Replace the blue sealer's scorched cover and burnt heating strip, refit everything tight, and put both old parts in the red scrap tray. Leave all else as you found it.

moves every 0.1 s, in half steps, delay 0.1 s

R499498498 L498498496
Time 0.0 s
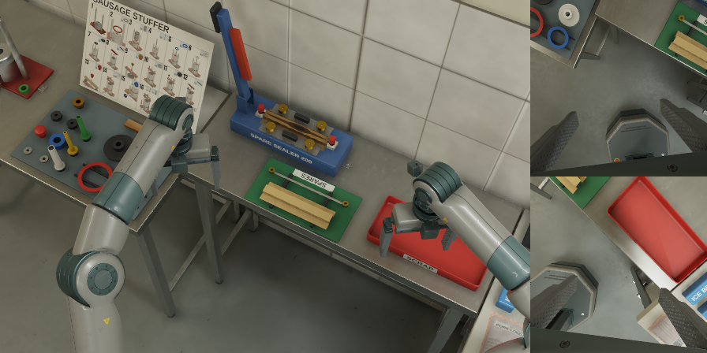C558 R578850424500600500599500511128e627807358 L452841459500600500599500511128e417794383

R499494498 L498494496
R499482498e497484503 L498482496e504490505
R497464497e497466503 L499466498e504472505
R497444497e497448503 L498446496e505456507
R497430497e495440504 L497432497e509450507
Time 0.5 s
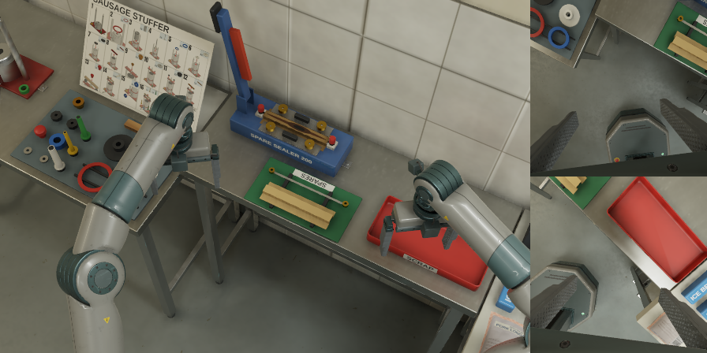C558 R578847424500600500599500511128e627803358 L452838459500600500599500511128e418790383

R498430496e495440504 L497430497e511448506
R499436498e497442503 L497438497e509448505
R499442498e498444505 L498442496e507450506
R499442498e498446505 L499444498e504450505
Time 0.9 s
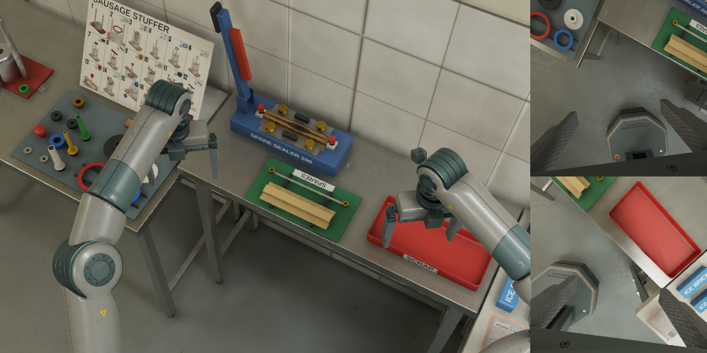C558 R578836424500600500599500511128e627793358 L452827459500600500599500511128e418781383

R497442497e498444505 L498442496e504450505
R497442497e499444503 L498444496e504450505
R497450497e500448504 L498450496e500450504
R498462496e502456504 L498464496e498456505
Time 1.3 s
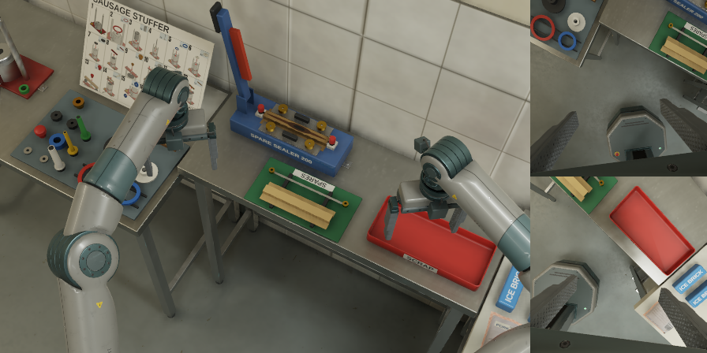C558 R578827424500600500599500511128e626784358 L452818459500600500599500511128e418771383

hold
hold
hold
hold
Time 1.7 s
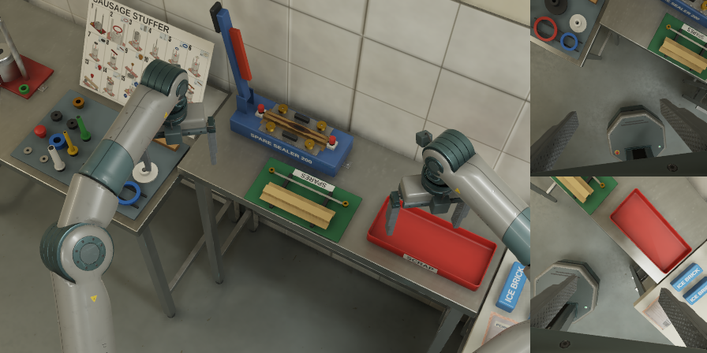C558 R578824424500600500599500511128e627781358 L452815458500600500599500511128e417768383

hold
hold
L474496496
L449498493
L420498491
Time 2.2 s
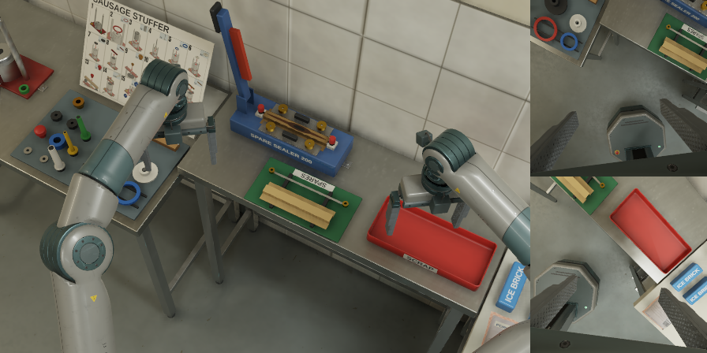C558 R578824424500600500599500511128e627781358 L451815458500600500599500511128e415767383

L402498490
L391498488
L383498487
L383498487
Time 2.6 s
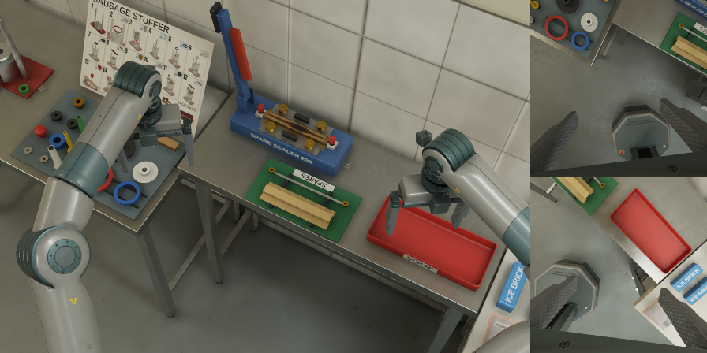C558 R578824424500600500599500511128e627781358 L435815457500600500599500511128e403767379

L388498487
L399498488
L415498490
L442498492
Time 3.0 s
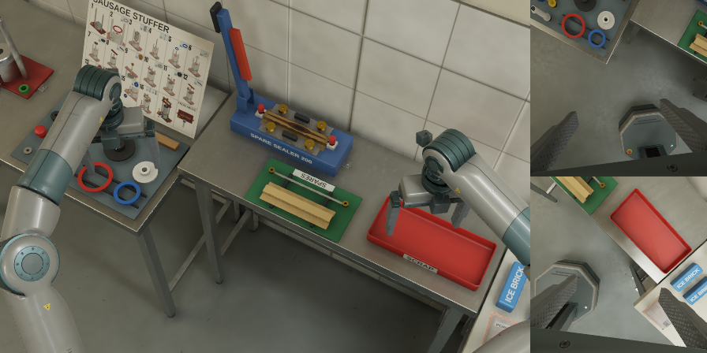C558 R578824424500600500599500511128e627781358 L418815456500600500599500511128e392769376

hold
hold
hold
hold
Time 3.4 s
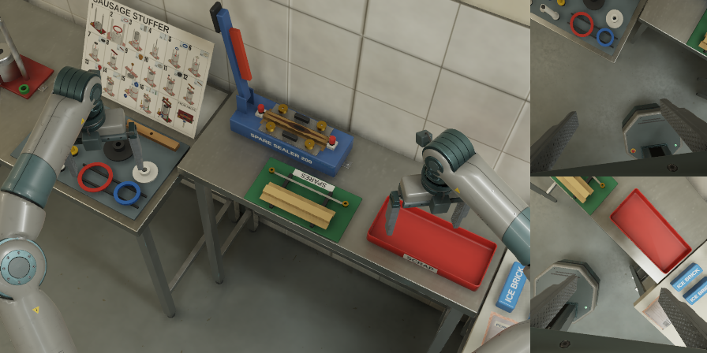C558 R578824424500600500599500511128e627781358 L413815455500600500599500511128e390769376

hold
hold
L498496494
hold
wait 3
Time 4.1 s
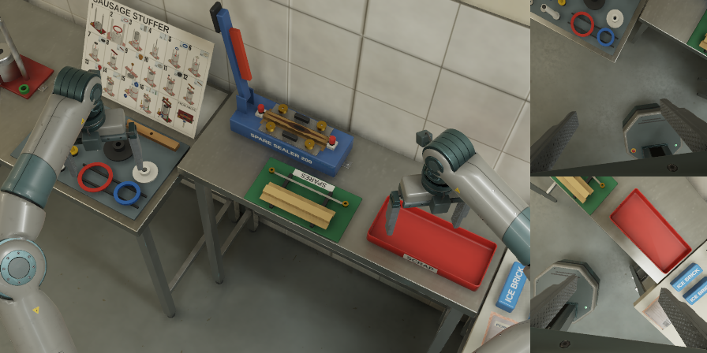C558 R578824424500600500599500511128e627781358 L413815455500600500599500511128e390769376

L497500497 B502501500
B508503499
B516505497
B525508495
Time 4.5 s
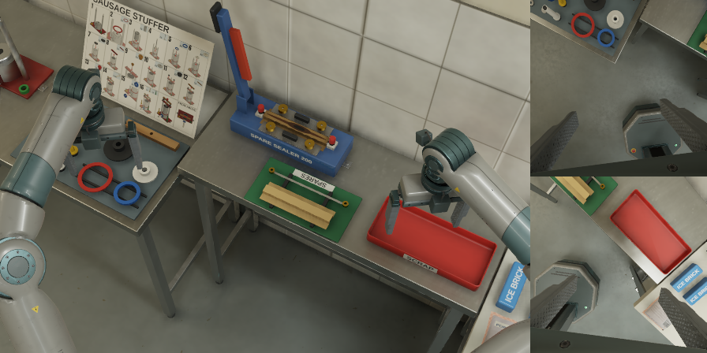C558 R578824425500600500599500511128e626781361 L412814457500600500599500511128e389769379

B534511493
B541514492
B547516491
B552518490
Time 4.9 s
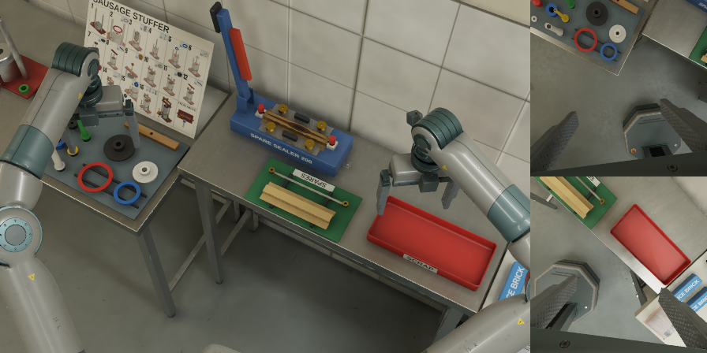C558 R573824440500600500600500509128e620781373 L408815475500600500600500509128e384769397

B556519489
B559520489
B560520489
B559519489
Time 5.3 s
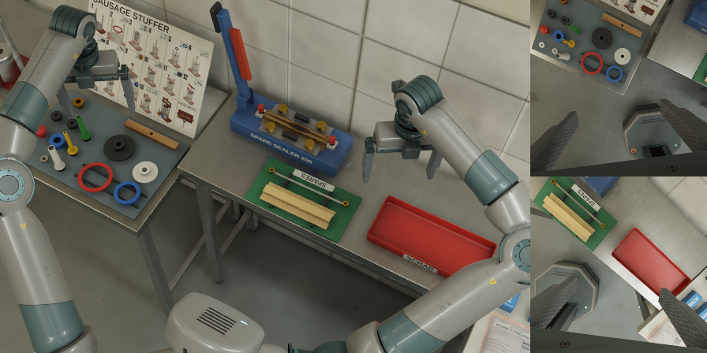C558 R567824460500600500600500506128e612781392 L403815501500600500600500506128e376769423

B557519489
B555518489
B551517490
L498498496 B545515492
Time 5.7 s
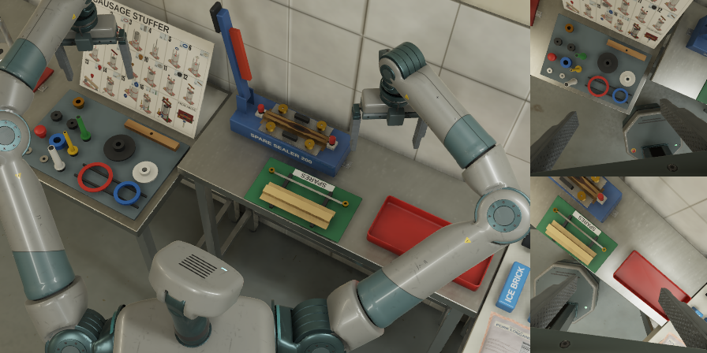C558 R562824480500600500600500502128e605781410 L400815526500600500600500503128e370769448

B538513493
B531511494
B523508495
B514505497
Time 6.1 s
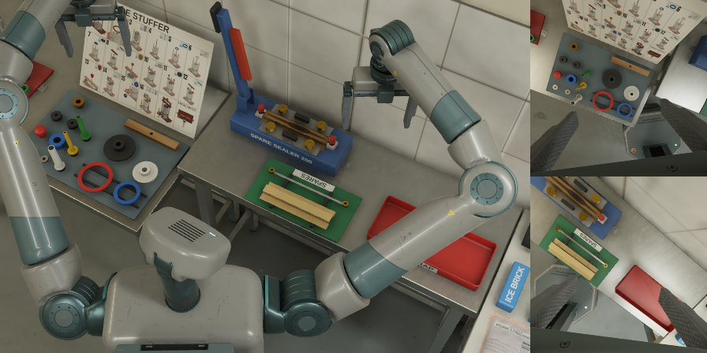C558 R559824492500600500600500501128e601781421 L398815540500600500600500501128e367769463

hold
R500498496
hold
hold
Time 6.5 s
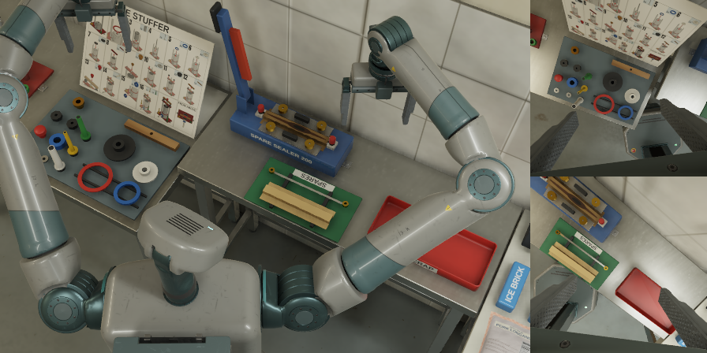C558 R559824492500600500600500501128e601781422 L398814541500600500600500501128e366769465

hold
hold
hold
hold
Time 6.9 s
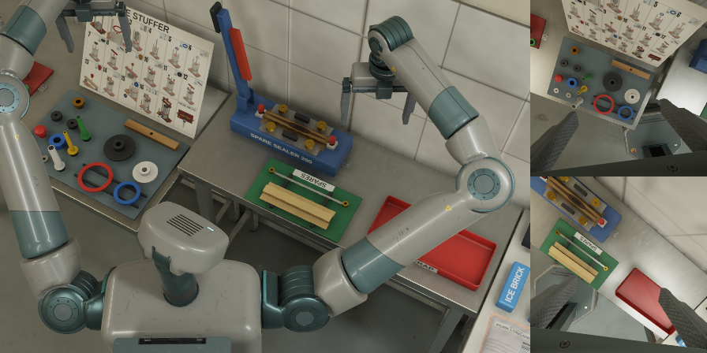C558 R559824493500600500600500501128e601781422 L398815542500600500600500501128e367769465

R497500497500504500460
R487516505500524500460e500512520
R477534516500548500460e499516529 L497500499
R464556528502578499460e497524545
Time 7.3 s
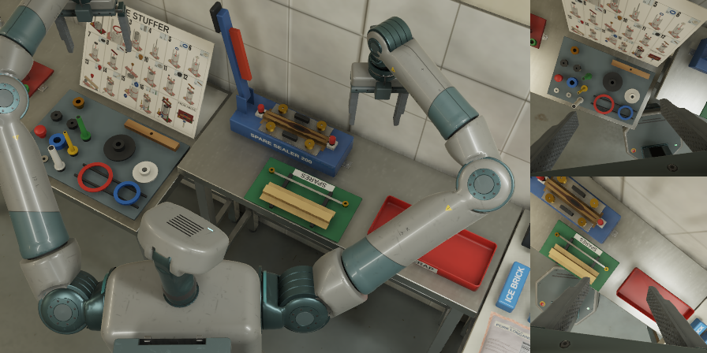C558 R558826493500600500599500490080e601782424 L398815541500600500600500501128e367769465

R456570534502600499460
R449580539500614500486e488518553
R447584540500620500500e481512554
R446584541501622502500e479514557
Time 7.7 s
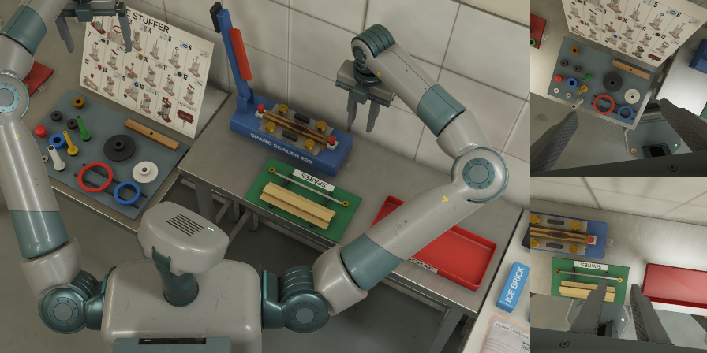C558 R551839500500600499577499437036e599785431 L398815542500600500600500501128e367769465

R446586541503624501500e479518557
R446586541503624501500e481528562
R447586540503624501500e477528564
R447586540501622502500e474526566
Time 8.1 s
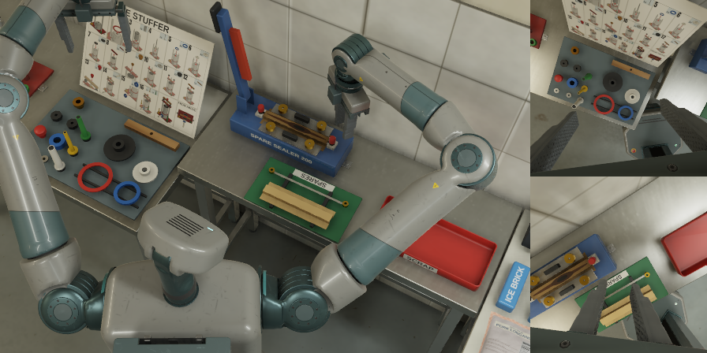C558 R542853507500600500519500402036e596788441 L398815542500600500600500501128e367769465

R447586540501622502500e470528567
R446584541501622502500
R446584541502622499500
R448584542502620499500e460526565
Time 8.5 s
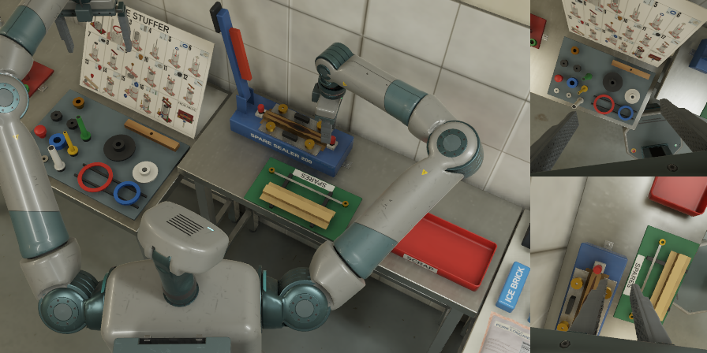C558 R534867514500600499453500412036e591791451 L398815542500600500600500501128e366769465

R451580538502616499500e459526563
R458570533503600501500
R465556526503582501500
R478534516503552501500
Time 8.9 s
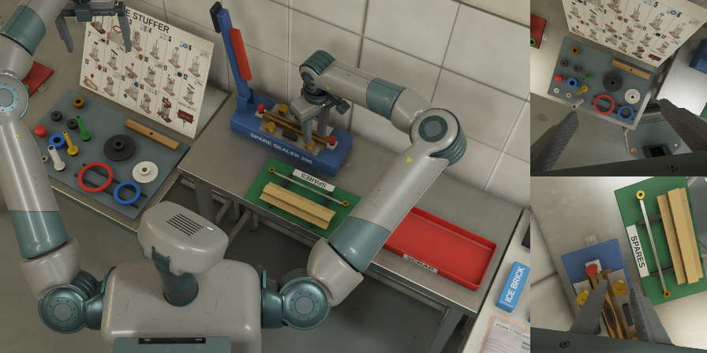C558 R527879520500600500412500452036e585794459 L398815542500600500600500501128e367769465

hold
hold
R497498499500502500500
hold
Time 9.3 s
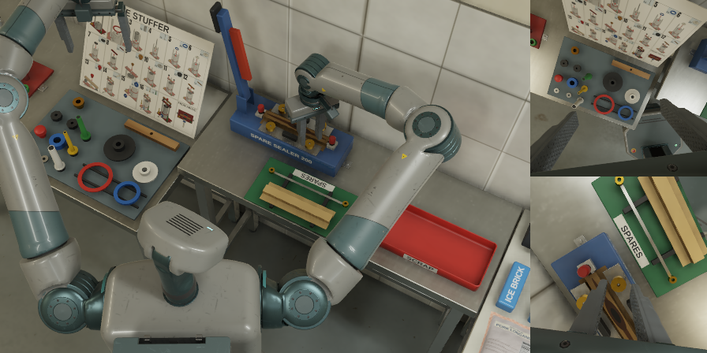C558 R526882521500600500407500463036e583795461 L398815541500600500600500501128e366769465

hold
hold
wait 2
R499496494
hold
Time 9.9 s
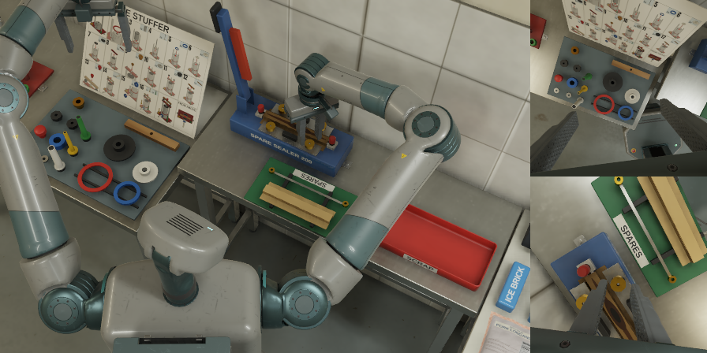C558 R525882521500600500407500463036e583795461 L398815542500600500600500501128e366769465

hold
hold
hold
R498512501
R499526503e501524513
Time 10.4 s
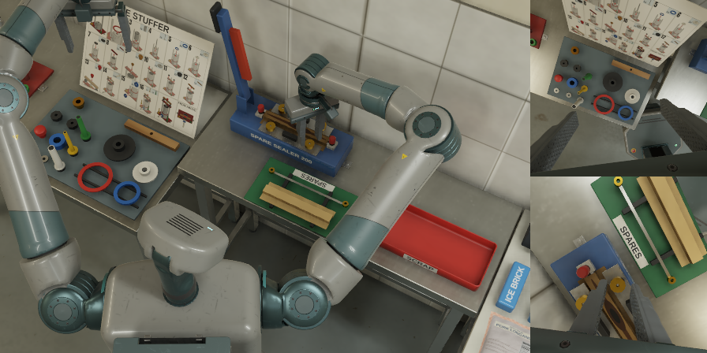C558 R525882520500600500407500463036e583795461 L398815542500600500600500501128e366769465

R499532503e504534516
R500528500e508538514
R499516498
hold
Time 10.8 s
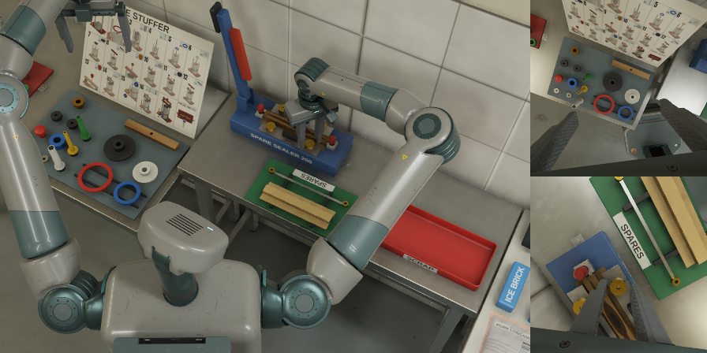C558 R525887521500600500407500463036e585800462 L398815542500600500600500501128e366769465

R499502498
hold
hold
hold
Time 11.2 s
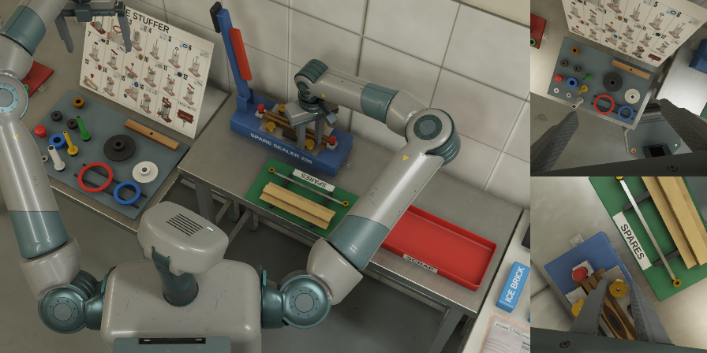C558 R525887521500600500407500463036e585800463 L398815542500600500600500501128e366769465

hold
R499498498500502500480
R498498496500494500500
R498498496500454500500
R498498496500408500500
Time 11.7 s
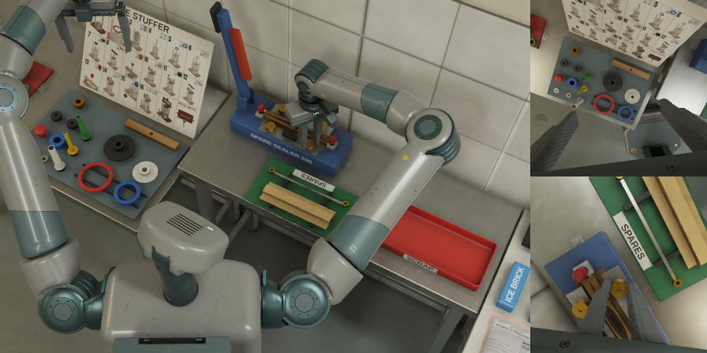C558 R526887521500600500409500458026e585800463 L398815542500600500600500501128e366769465

R499498498500374500500e507524506
R497498499501358502500
R499498498500352500500
R499500498500350500500e505524507
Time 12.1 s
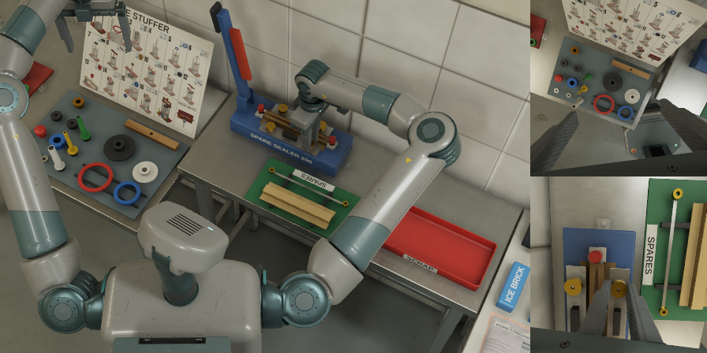C558 R526887521500600500461500408024e587804463 L398815542500600500600500501128e366769465

R499500498500350500500
R497500499500350500500
R499500498500350500500e502522506
R499500498500350500500
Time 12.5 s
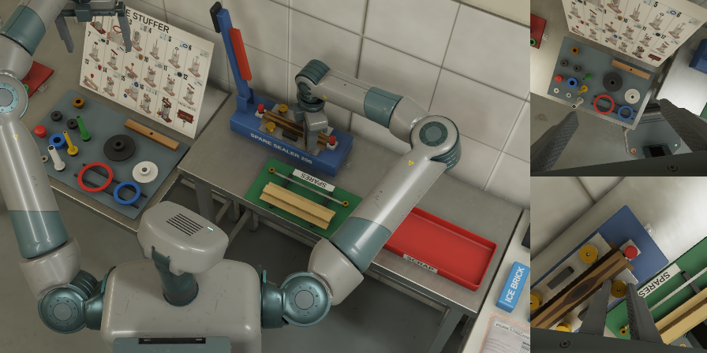C558 R526887521500600500542500409024e588808463 L398815541500600500600500501128e366769465

R499500498500352500500
R499500498500352500500e502520506
R498500496500352500500
R498500496500350500500
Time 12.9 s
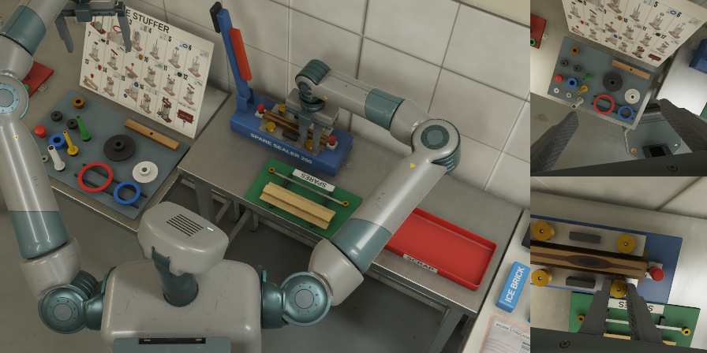C558 R526887521500600500595500470024e589811464 L398815541500600500600500501128e367769465

R498500496500350500500e501518506
R499500498500364500500
R499500498500442500500
R499500498500532500510
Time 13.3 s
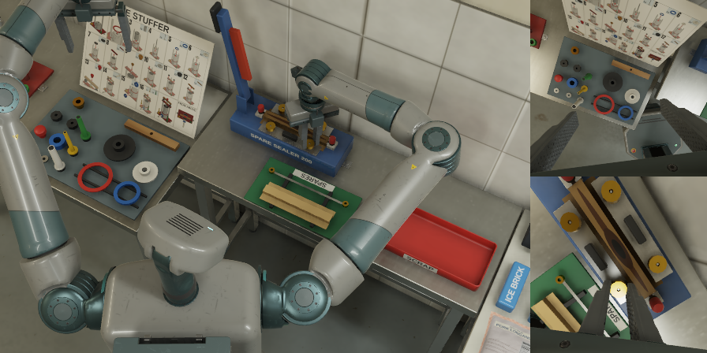C558 R526887521500600500592500540024e589813464 L398815541500600500600500501128e366769465

R499500498500604500509e493488503
R499500498500636500500
R498496496500646500500
R498496496500650500500e492482501
